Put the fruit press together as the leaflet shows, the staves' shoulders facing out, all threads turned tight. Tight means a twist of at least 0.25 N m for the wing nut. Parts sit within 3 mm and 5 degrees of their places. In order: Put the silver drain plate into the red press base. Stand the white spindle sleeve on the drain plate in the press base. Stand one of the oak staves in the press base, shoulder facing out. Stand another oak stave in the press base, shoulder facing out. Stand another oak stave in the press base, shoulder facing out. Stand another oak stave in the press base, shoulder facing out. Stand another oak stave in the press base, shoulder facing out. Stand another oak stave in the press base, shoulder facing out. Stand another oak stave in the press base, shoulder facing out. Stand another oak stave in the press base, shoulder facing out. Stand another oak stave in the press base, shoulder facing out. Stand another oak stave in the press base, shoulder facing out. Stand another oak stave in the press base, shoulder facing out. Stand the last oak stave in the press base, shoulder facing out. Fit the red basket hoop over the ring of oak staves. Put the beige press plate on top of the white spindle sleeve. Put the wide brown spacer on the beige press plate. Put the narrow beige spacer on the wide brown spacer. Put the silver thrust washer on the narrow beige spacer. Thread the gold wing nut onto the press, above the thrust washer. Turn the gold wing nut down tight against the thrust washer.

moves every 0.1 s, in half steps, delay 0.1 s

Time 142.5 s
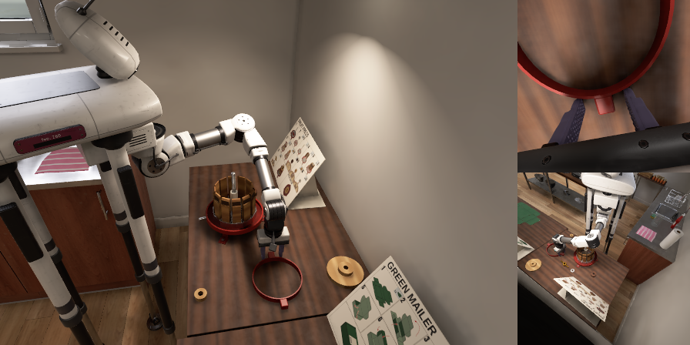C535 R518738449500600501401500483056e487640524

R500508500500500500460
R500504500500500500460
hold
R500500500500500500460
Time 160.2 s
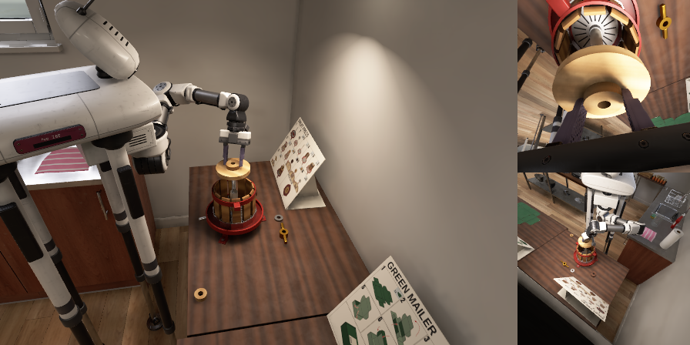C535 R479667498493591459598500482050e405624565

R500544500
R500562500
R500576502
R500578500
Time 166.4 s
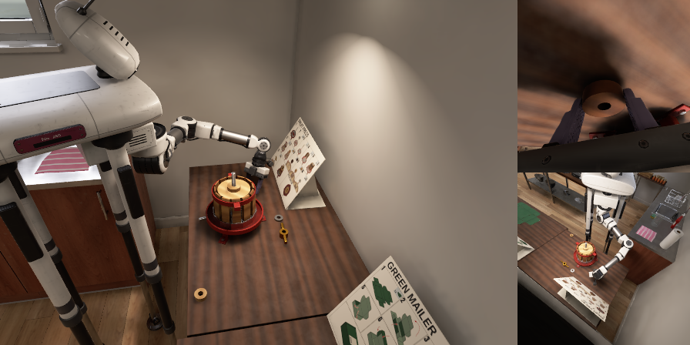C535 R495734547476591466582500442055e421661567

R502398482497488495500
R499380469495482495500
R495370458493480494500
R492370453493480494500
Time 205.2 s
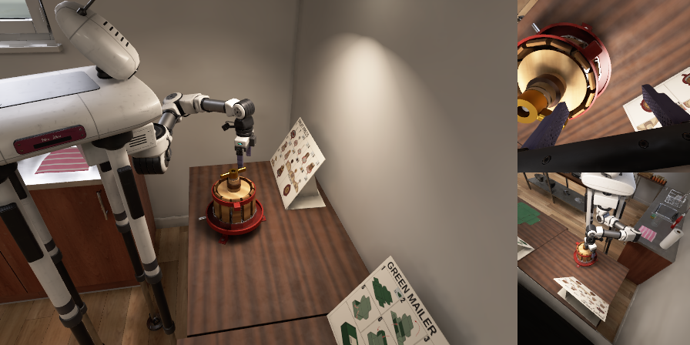C535 R490678520501600500524499597104e415635568

hold
R500500498
hold
R500500498
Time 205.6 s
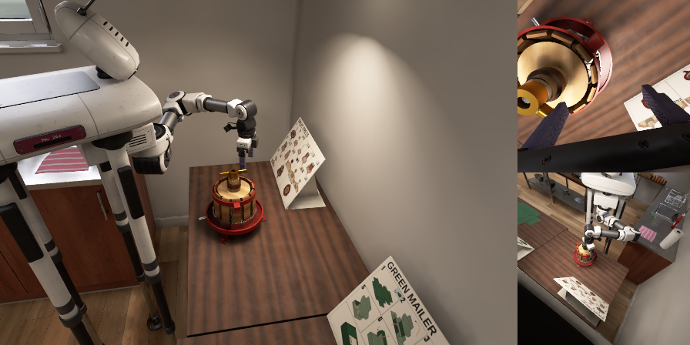C535 R492678519501600501524499597104e417634567

R503500495
R506500491
R506500489
R506500489
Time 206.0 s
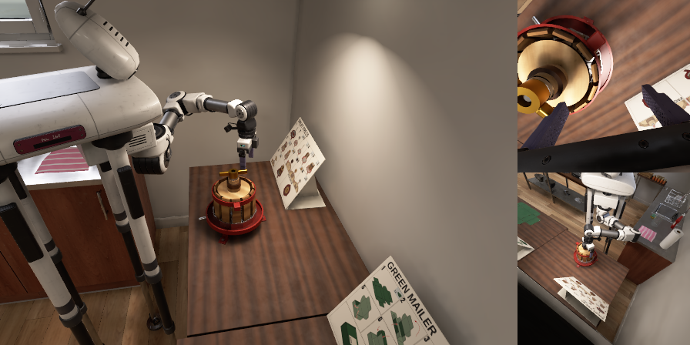C535 R492678518502600501524499597104e418634567

R505500489
R505500489
R505500487
R505500487
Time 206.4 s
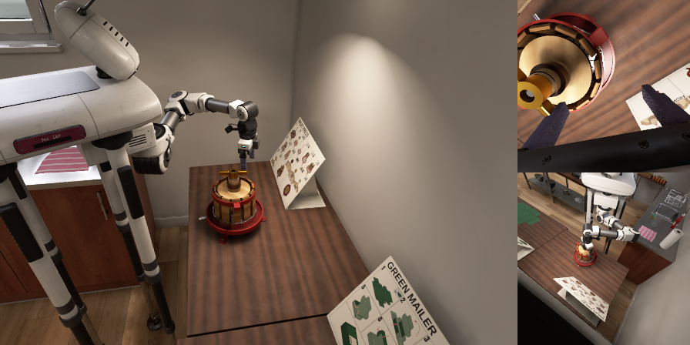C535 R493678516501600501525499597103e420633567

R505500485
R506500483
R504500480
R504500480
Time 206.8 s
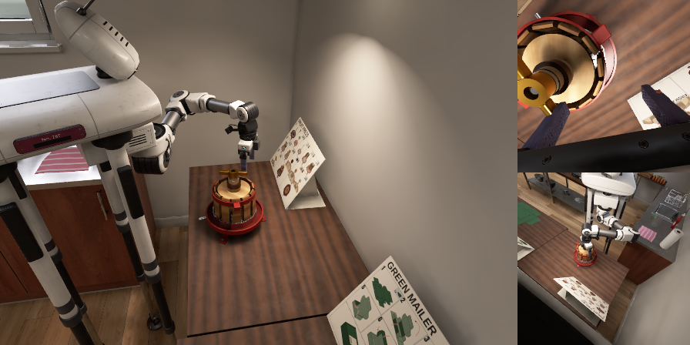C535 R493677514501600501525499597102e421633567

R505500479
R504500499498498500500
hold
R502500498498498500500
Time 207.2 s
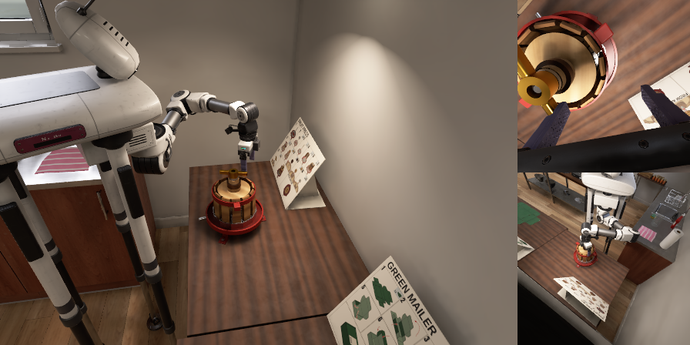C535 R493677513501600502526498597102e422632566

hold
hold
hold
R503496503
R504488509
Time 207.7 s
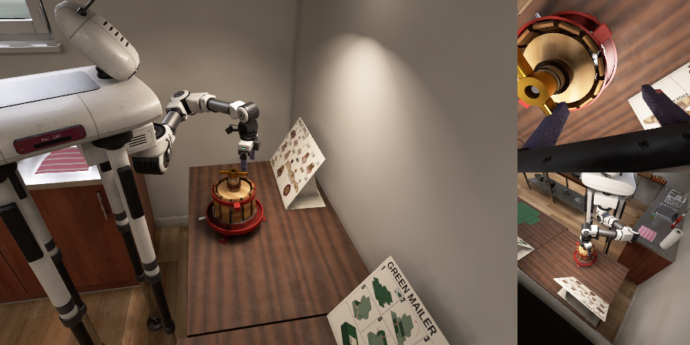C535 R493677514501600501526498597103e422633566

R502468509
R499448506
R490430498
R479422491
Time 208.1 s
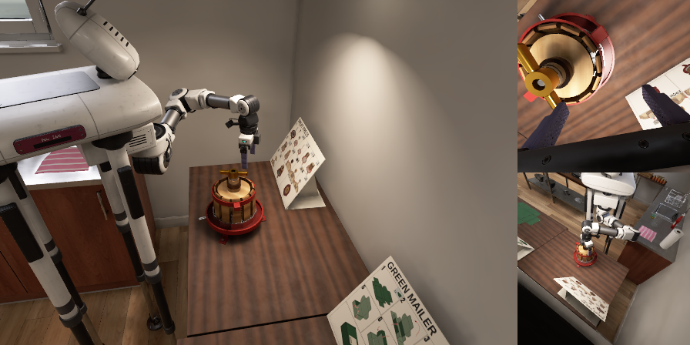C535 R493670515501600501525499597104e421630566

R464430486
R453446482
R453466482
R463482484
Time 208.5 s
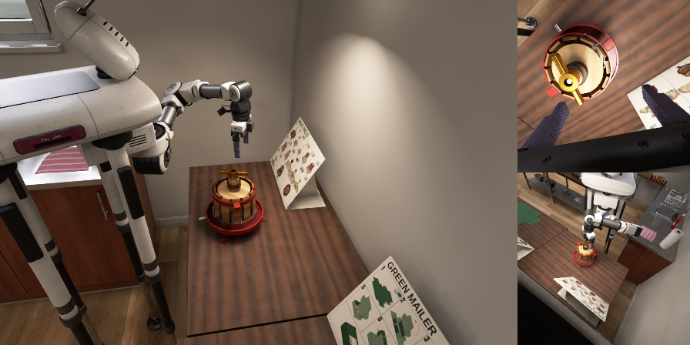C535 R486656512502600501525499597104e418624565

R479492491
hold
hold
hold
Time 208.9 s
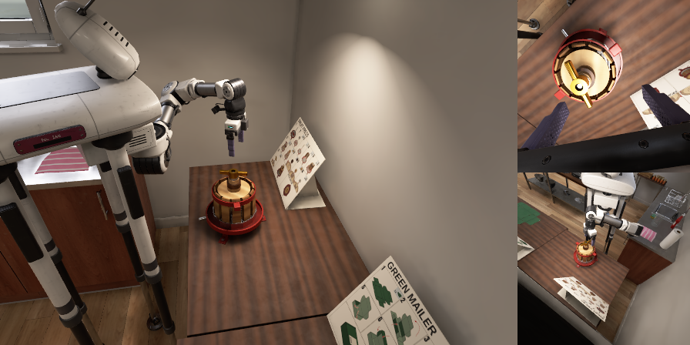C535 R482655510501600501525499597104e415623565

hold
hold
hold
hold
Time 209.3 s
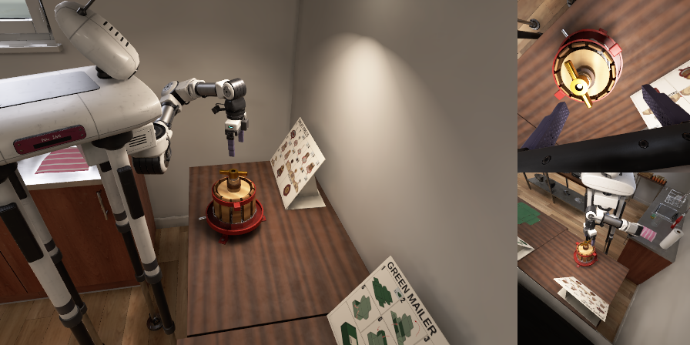C535 R482655510501600501525499597104e415623565

hold
hold
hold
hold
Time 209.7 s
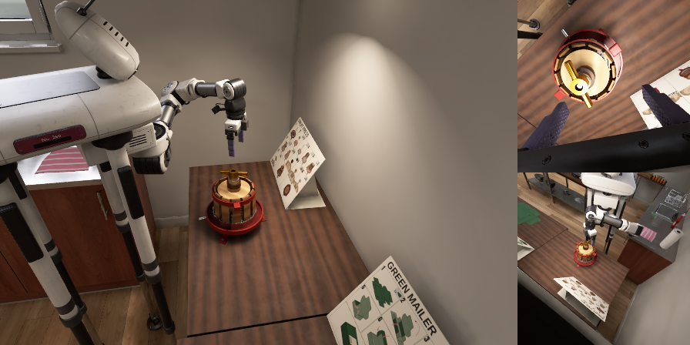C535 R482655510501600501525499597104e415623565

done
